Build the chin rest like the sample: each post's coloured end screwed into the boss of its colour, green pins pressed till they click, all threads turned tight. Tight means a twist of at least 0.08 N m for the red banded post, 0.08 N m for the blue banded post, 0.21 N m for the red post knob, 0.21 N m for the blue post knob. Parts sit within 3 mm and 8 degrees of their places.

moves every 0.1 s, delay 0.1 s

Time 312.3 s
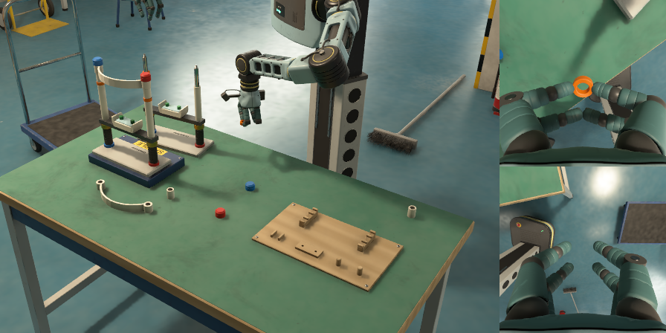C531 R406683828500600500430500571029t518477631i519523631m481523631r481478631e473637865 L499730695500600500482500598019t518517608i519483608m481492603r481508603e555660644

L462430508500510500500
L461431509500510500500
L458432509500510500500
L456434509500510500500
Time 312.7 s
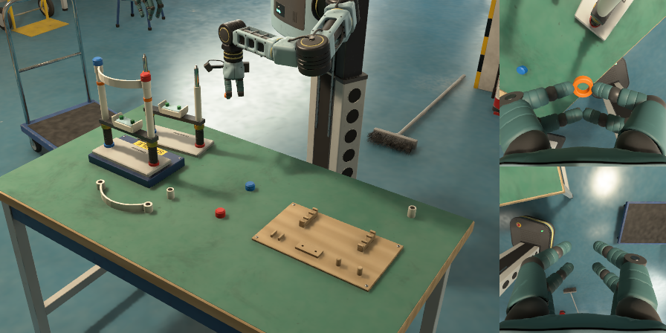C531 R406683828500600500430500571029t518477631i519523631m481523631r481478631e473637865 L487707698500600500493500600019t518517608i519483608m481492603r481508603e543652646

L455437510500510500500
L456440509500509500500
L462455508500508500500
L472477506500506501500
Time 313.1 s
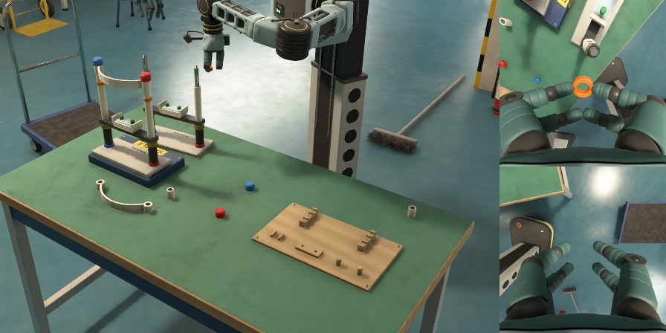C531 R406683828500600500430500571029t518477631i519523631m481523631r481478631e473637865 L472686701501600500504500600019t518517608i519483608m481492603r481508603e530643653

L483495504500504501500
L492502501
L497502500
hold
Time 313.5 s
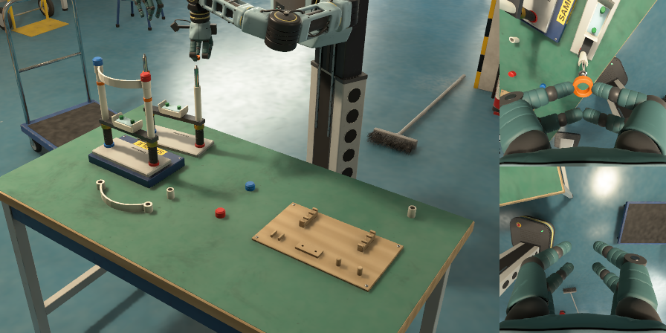C531 R406683828500600500430500571029t518477631i519523631m481523631r481478631e473637865 L464681703501600500510500600019t518517608i519483608m481492603r481508603e525640658

hold
hold
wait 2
L502501499
L503503499i500512493
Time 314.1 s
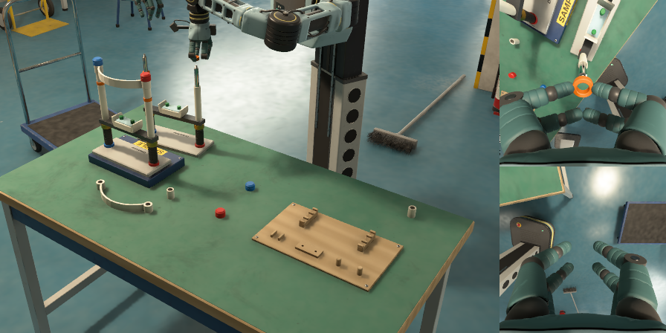C531 R406683828500600500430500571029t518477631i519523631m481523631r481478631e473637865 L464681703500600500510500600019t518517608i519483608m481492603r481508603e524640659

L503505499
L503507500500500501500
L502507500
L502507499
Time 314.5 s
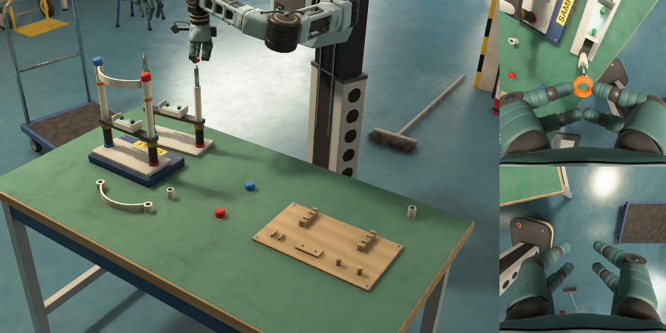C531 R406683828500600500430500571029t518477631i519523631m481523631r481478631e473637865 L464683703500600500510500600018t518517608i519483608m481492603r481508603e525641658

L502507499
L502507499
L502507500
L502507500
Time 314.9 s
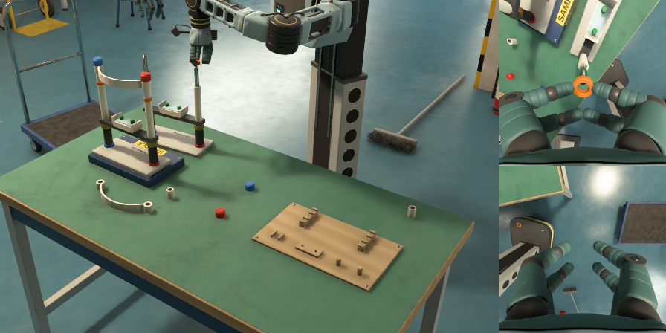C531 R406683828500600500430500571029t518477631i519523631m481523631r481478631e473637865 L464685703499600500510500600018t518517608i519483608m481492603r481508603e525642658

L502507500
L501507499
L501507499
L501507500
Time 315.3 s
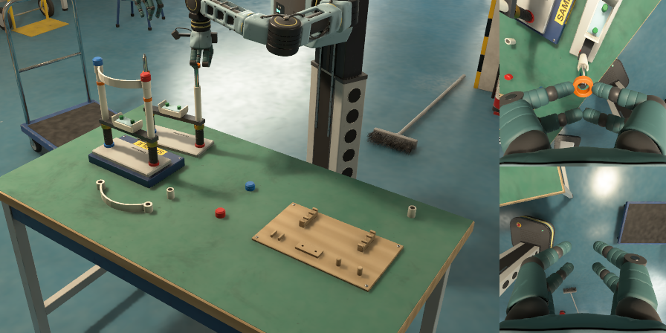C531 R406683828500600500430500571029t518477631i519523631m481523631r481478631e473637865 L464688703499600500510500600018t518517608i519483608m481492603r481508603e525643658

L502505500
hold
hold
hold
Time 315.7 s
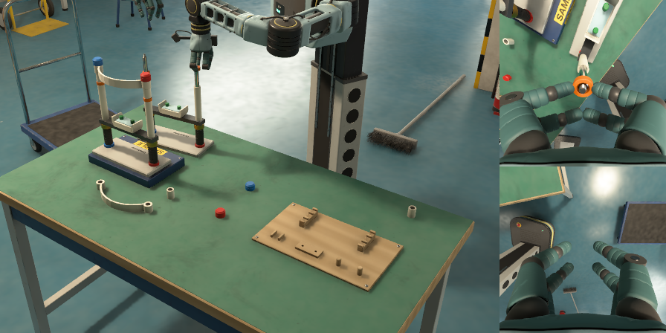C531 R406683828500600500430500571029t518477631i519523631m481523631r481478631e473637865 L464690703499600500510500600018t518517608i519483608m481492603r481508603e526644658

L501510500
L501521500
L502529500
L502531499
